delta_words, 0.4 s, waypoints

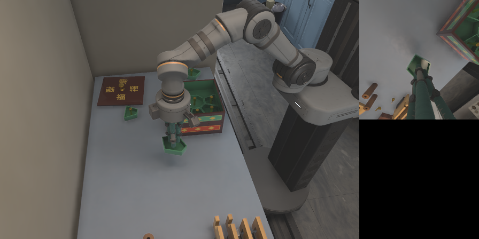R -19 710 576, 0 100 -1, 8 1 100, 12. Base. Camera 856, 0 73 69, 100 0 0

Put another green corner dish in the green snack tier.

R right 7 up 20 away 45 ccw 26 close 3 B500500500
